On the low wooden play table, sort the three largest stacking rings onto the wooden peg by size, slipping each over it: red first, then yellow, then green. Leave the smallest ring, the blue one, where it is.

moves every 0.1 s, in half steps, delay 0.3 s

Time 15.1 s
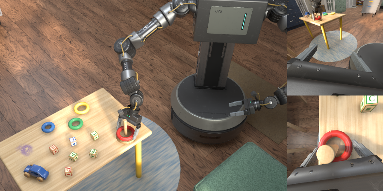C544 R475854536472589464421500561104e474773621 L622848576406533506517531593110e727775581

R501500502500500500510
hold
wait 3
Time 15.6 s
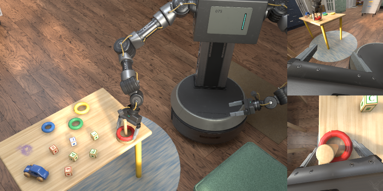C544 R475854536472589464421500561104e474773621 L622848576406533506517531593110e727775581

hold
R505486508
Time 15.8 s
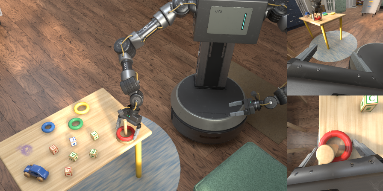C544 R475854536472589464421500561110e474773621 L622848576406533506517531593110e727775581

R510470515
R513444528
R511426540
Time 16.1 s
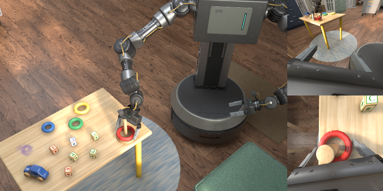C544 R475854536472589464421500561110e474773621 L622848576406533506517531593110e727775581

R496418557
R476424567500504500500
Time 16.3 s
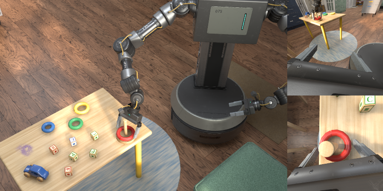C544 R476851537472589464421500561110e473771622 L622848576406533506517531593110e727775581

R450440574500508500500
R433460577500510500500
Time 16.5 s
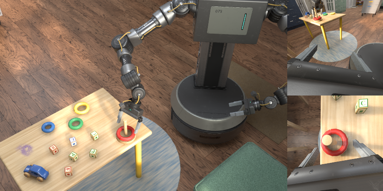C544 R477844541472589464421500561110e470768625 L622848576406533506517531593110e727775581

R420478576502512499500
R415488572502512499500
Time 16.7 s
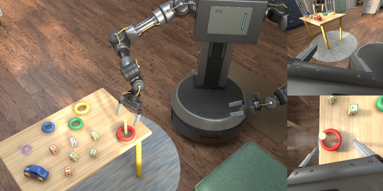C544 R475836548471589464421500562110e466763630 L622848576406533506517531593110e727775581

R411498570502514499500
R410504568500514500500
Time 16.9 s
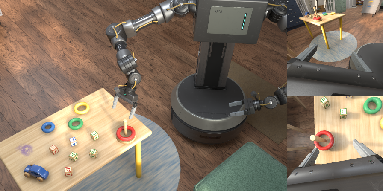C544 R468831555470589464424500565110e462758637 L622848576406533506517531593110e727775581

R406510565500514500500
R407514563500514500500
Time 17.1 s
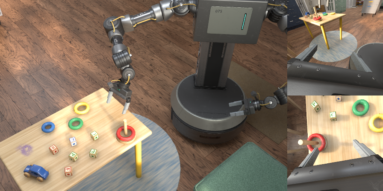C544 R459829563469589466427500568110e458752645 L622848576406533506517531593110e727775581

R408520560500514500500
R408526560500512500500
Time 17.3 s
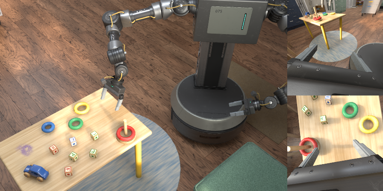C544 R450830569468589468430500572110e457747651 L622848576406533506517531593110e727775581

R410532556500510500500
R418534549498510501500
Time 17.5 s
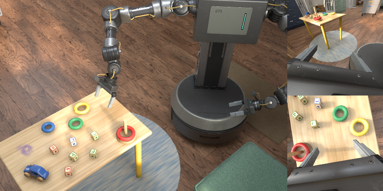C544 R440831576466589470434500575110e456743656 L622848576406533506517531593110e727775581

R436534538
R455532526
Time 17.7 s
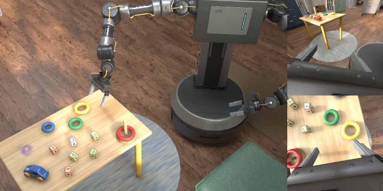C544 R430834582465589472437500578110e455740658 L622848576406533506517531593110e727775581

R478524514
R492516505
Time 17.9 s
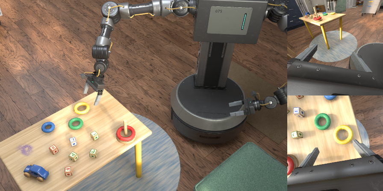C544 R421837587464589473440500580110e455740659 L622848576406533506517531593110e727775581

R497506502
hold
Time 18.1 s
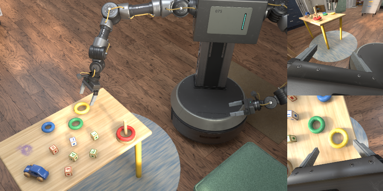C544 R415841589464589473441501581110e455741659 L621848576406533506517531593110e727775581

hold
hold
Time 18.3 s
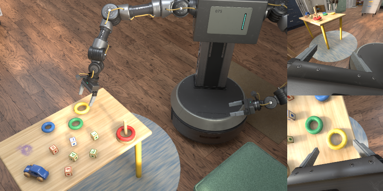C544 R414843590464589473441501581110e455743659 L621848576406533506517531593110e727775581

R494512501
R487528499500502500500
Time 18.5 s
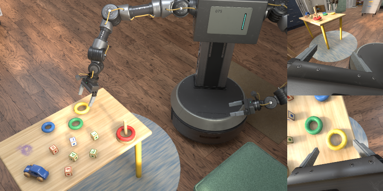C544 R414843590464589473441500581110e455743659 L621848576406533506517531593110e727775581

R482546494502502499500
R479552492
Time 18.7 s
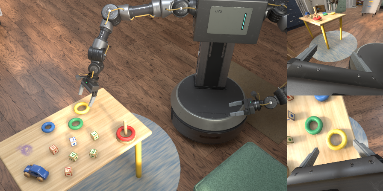C544 R414843590464589473441500581110e456743659 L622848576406533506517531593110e727775581

R480548491
R486538492
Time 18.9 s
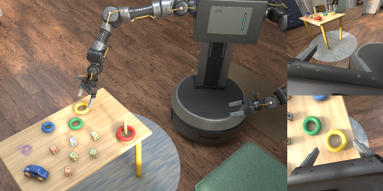C544 R412847589464589474441500581110e456746658 L622848576406533506517531593110e727775581

R492524495
R496514498
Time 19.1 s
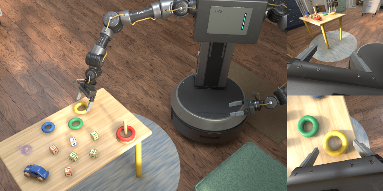C544 R409853588464590474442500581110e457751655 L621848576406533506517531593110e727775581

R498506501
hold
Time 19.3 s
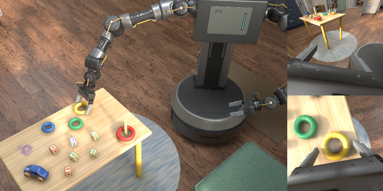C544 R408856587464590474442500581110e459756652 L621848576406533506517531593110e727775581

hold
R502500503501500502473
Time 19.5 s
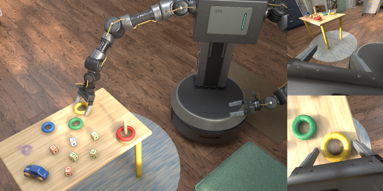C544 R407857586464590474442500581110e459758651 L621848576406533506517531593110e727775581

hold
hold
hold
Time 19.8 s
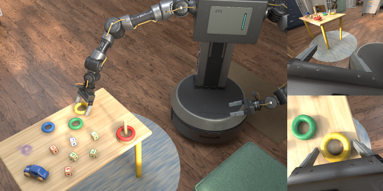C544 R407858586464590474442500581110e459758651 L622848576406533506517531593110e727775581

hold
hold
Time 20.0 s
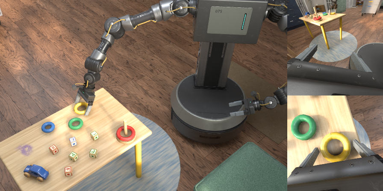C544 R407858586464590475442499581106e459758650 L622848576406533506517531593110e727775581

hold
hold
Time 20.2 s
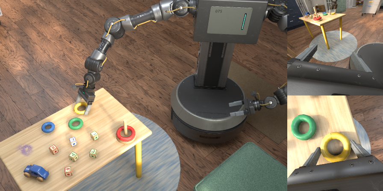C544 R407858586464590475442499581094e459758650 L622848576406533506517531593110e727775581

R507484500
R515468493
R532446480
R550432467499498498500
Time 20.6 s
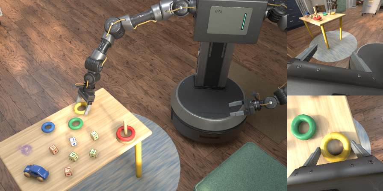C544 R407858586464590475442499581094e459758650 L622848576406533506517531593110e727775581

R564426455500494500500
R573430447500492500500
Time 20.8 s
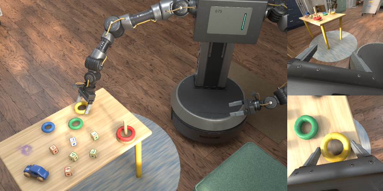C544 R409855585464590475442499581094e459756651 L621848576406533506517531593110e727775581

R579438441500488500500
R579444441500488500500
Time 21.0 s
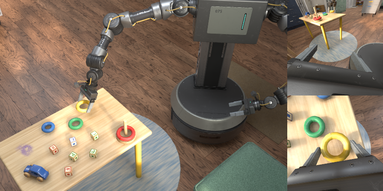C544 R414848582464590474441500581094e457752652 L621848576406533506517531593110e727775581

R582450439500486500500
R586454437499486498500
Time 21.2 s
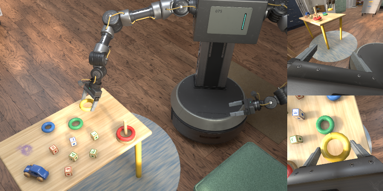C544 R421840576465590473439499579094e457749652 L622848576406533506517531593110e727775581

R586458437500486500500
R589462435500486500500e521526423
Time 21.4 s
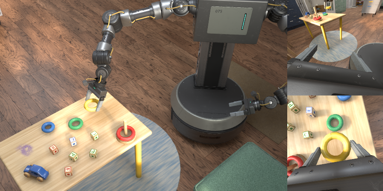C544 R429835570466590472435499576094e457748650 L622848576406533506517531593110e727775581

R591466434500486500500
R591470434500486500500
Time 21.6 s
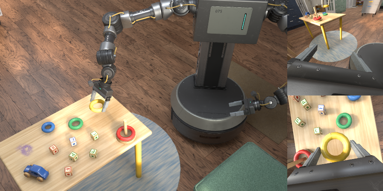C544 R438830564468590470431500573094e458749647 L622848576406533506517531593110e727775581

R589478435500488500500
R586484437500490500500e537514408
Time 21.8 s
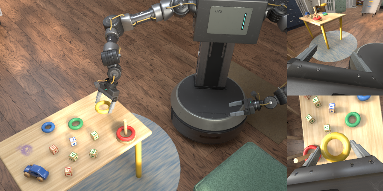C544 R447826557469590468428500569094e459751641 L621848576406533506517531593110e727775581

R573490447e534502418
R555496463500496500500e530496432
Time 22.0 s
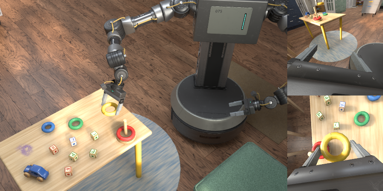C544 R457822550471590467424500565094e461753634 L622848576406533506517531593110e727775581

R536500478e523498450
R520502490e517498466
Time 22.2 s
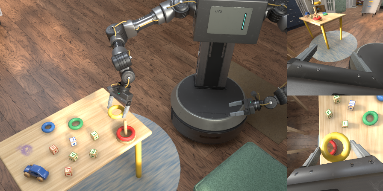C544 R466820543472590466422500562094e464754626 L621848576406533506517531593110e727775581

R508502497
hold
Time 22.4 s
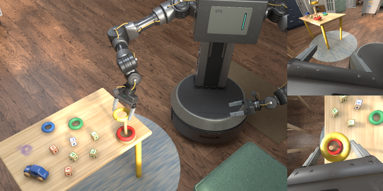C544 R472820538472590465421499561094e467753621 L622848576406533506517531593110e727775581

R502500503
hold
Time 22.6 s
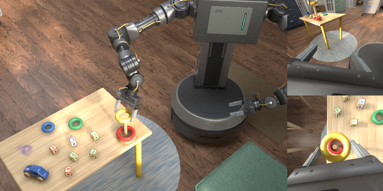C544 R474820537473590465421499561094e467752618 L621848576406533506517531593110e727775581

hold
R502514503
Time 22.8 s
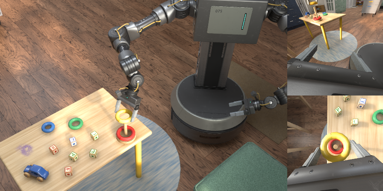C544 R474820536473590465421500561094e468752618 L622848576406533506517531593110e727774581

R502530503
R501558502
R503578501
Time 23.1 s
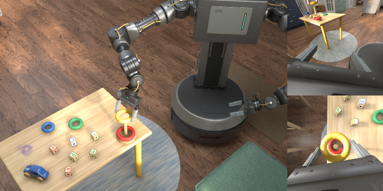C544 R474820536473590465421500561094e468752618 L622848576406533506517531593110e727775581

R504588502498500501500
R502582503
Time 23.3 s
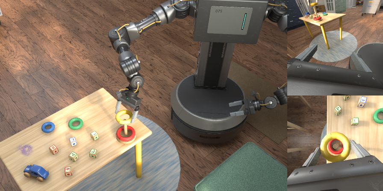C544 R474823537473590465421499561094e468754618 L622848576406533506517531593110e727775581

R500568504
R501550502
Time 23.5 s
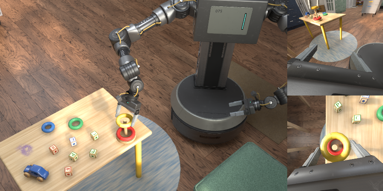C544 R474831536473590466421499561094e469757618 L622848576406533506517531593110e727775581

R502534503
R502520503
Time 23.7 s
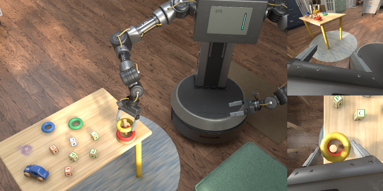C544 R475840536473590465421499561094e470761619 L622848576406533506517531593110e727774581

R501510502
hold
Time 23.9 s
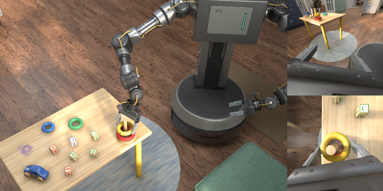C544 R474846536473590465421499561094e471764619 L622848576406533506517531593110e727774581

hold
R501500502500500500516
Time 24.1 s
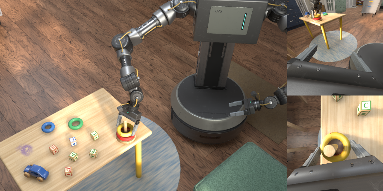C544 R475848537472590465421499561094e471765619 L622848576406533506517531593110e727774581

hold
hold
